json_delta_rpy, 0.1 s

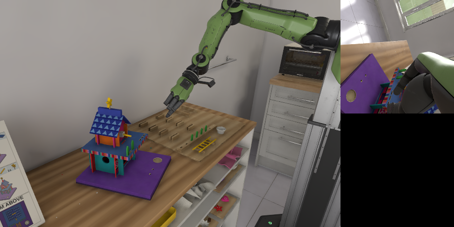R 530 -523 1080, 27 -44 -86, 91 40 8, 8, tips 15 30 125, 15 63 126, 6 44 74, -10 40 66. Base. Camera 1211 -19 1439, -74 -55 -39, -60 80 3

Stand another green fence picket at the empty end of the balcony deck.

{"base": {"forward": -17.2, "left": 0.0, "turn_left": 0.0}}
